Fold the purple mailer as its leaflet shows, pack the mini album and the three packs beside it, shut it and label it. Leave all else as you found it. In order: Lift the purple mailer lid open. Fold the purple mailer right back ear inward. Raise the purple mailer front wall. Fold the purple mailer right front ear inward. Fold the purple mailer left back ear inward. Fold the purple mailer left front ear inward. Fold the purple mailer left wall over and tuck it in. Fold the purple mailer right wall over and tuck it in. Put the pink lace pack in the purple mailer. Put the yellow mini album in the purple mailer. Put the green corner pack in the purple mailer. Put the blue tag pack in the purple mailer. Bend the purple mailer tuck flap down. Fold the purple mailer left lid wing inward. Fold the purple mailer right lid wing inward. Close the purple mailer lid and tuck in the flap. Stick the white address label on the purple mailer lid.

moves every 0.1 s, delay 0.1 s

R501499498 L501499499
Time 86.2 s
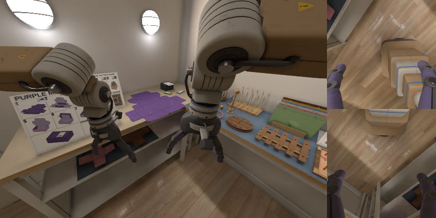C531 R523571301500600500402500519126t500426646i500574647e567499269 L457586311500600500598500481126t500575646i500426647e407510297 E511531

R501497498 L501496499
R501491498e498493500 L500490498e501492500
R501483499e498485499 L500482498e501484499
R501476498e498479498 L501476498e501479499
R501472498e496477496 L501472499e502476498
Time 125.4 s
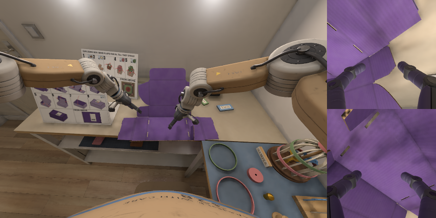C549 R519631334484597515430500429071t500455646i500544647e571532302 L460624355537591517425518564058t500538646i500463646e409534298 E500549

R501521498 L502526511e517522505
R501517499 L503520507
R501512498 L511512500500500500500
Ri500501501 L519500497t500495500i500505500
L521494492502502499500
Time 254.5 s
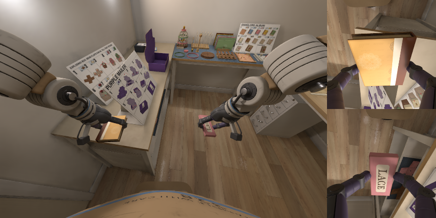C549 R548597309486597521401486499039t500473646i500529646e607510287 L451593306508596526400509500077t500551646i500457646e396505284 E500549

hold
B500497499
B500490500
B500479501
B500467501
B500456502
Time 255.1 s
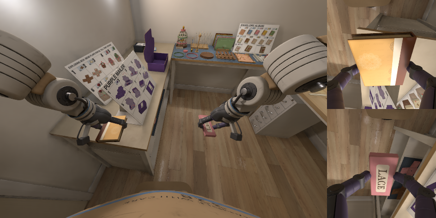C549 R549597309487597521401487499039t500473646i500529646e611511287 L452594306509596526400509500077t500551646i500457646e401505285 E500549

B500448502
B499441502
B499435502
B500433503
B500431503
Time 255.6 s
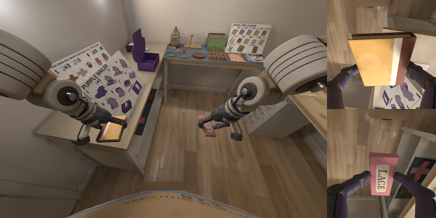C549 R548597309486597521401486499039t500473646i500529646e607510287 L451593306508596526400509500077t500551646i500457646e397505285 E500549

B500430502
B499433502
B499438502
B500446502
B500455502
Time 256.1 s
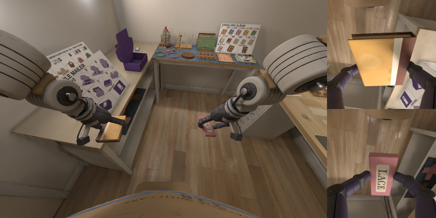C549 R548598309486597521401486499039t500473646i500529646e609510287 L451593306508596526400508500077t500551646i500457646e398505285 E500549

B500465502
B500476501
B500488500
hold
B502498502
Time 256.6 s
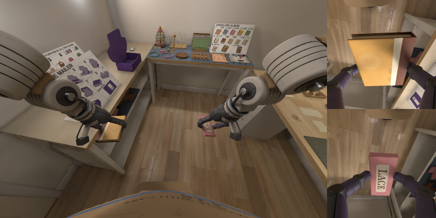C549 R548597309486597521401486499039t500473646i500529646e606510287 L450593306508596526400509500077t500551646i500457646e395505284 E500549

B505496504
B508494505
B510493507
B513491509
B515489511
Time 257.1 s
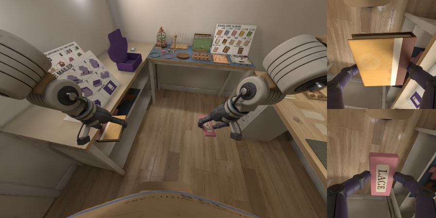C549 R548597309486597521401486499039t500473646i500529646e607511287 L451593306508596526400509500077t500551646i500457646e396505285 E500549

B517487512
B519485513
B522483515
B524481517
B527479518
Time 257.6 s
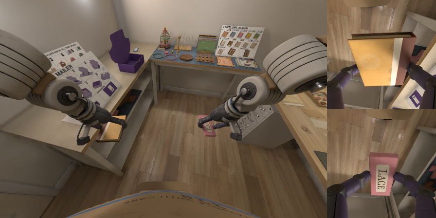C549 R548597309486597521401486499039t500473646i500529646e608511290 L451593306508596526400509500077t500551646i500457646e397505286 E500549

B529478519
B531477521
B532475523
B534474524
B537472525
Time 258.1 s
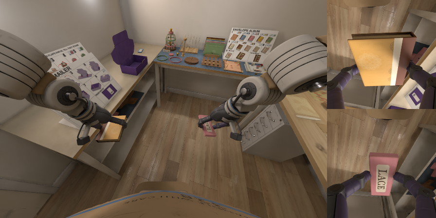C549 R548597309486597521401486499039t500473646i500529646e608511290 L451593306508596526400509500077t500551646i500457646e398505286 E500549

B538471526
B540469528
B542468529
B544467530
B545466530
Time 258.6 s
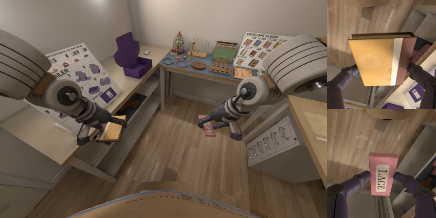C549 R548597309486597521401486499039t500473646i500529646e608511291 L451593306508596526400509500077t500551646i500457646e398505286 E500549

B546465531
B548464533
B549463534
B549463533
B550462534
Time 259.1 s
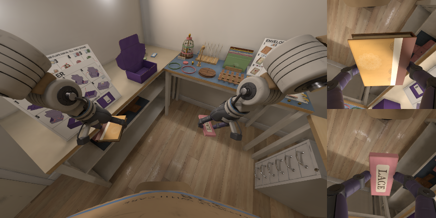C549 R548597309486597521401486499039t500473646i500529646e607511287 L451593306508596526400509500077t500551646i500457646e396505285 E500549

B550462535
B552461536
B553461536
B553461536
B553460536
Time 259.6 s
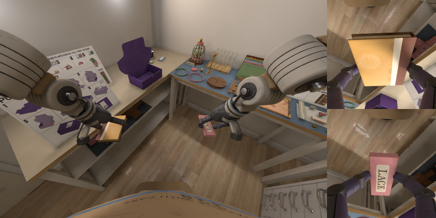C549 R548597309486597521401486499039t500473646i500529646e607511287 L451593306508596526400509500077t500551646i500457646e396505285 E500549

B553460536
B553460536
B553460536
B554460537
L500499500 B552462536
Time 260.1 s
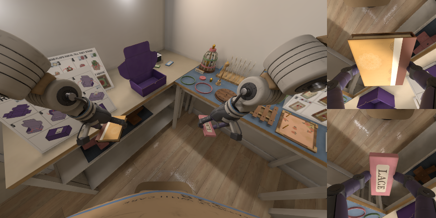C549 R548597309486597521401486499039t500473646i500529646e608511291 L451593306508596526400509500077t500551646i500457646e397505286 E500549

B552461535
B552461535
B552461535
B550462534
B550462534
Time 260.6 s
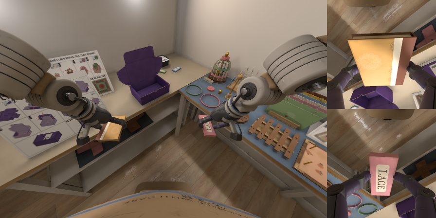C549 R548597309486597521401486499039t500473646i500529646e608510291 L451593306508596526400509500077t500551646i500457646e397505286 E500549

B549464534
B548465533
B547465532
B544466530
B543467529
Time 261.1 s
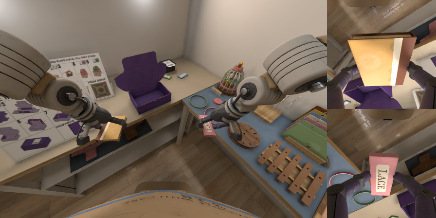C549 R548597309486597520401486499039t500473646i500529646e607510287 L451593306508596526400509500077t500551646i500457646e396505284 E500549

B542468529
B539471527
B537472526
B537472525
B534474523
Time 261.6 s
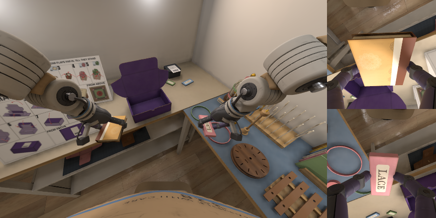C549 R548597309486597521401486499039t500473646i500529646e607510287 L451593306508596526400509500077t500551646i500457646e396505284 E500549

B532475522
B530477521
B528478519
B526480518
B524482516
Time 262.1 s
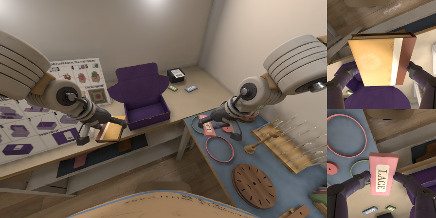C549 R548597309486597521401486499039t500473646i500529646e608510289 L451593306508596526400509500077t500551646i500457646e397505285 E500549

B521484515
B518485513
B517487512
B515489510
B512491508
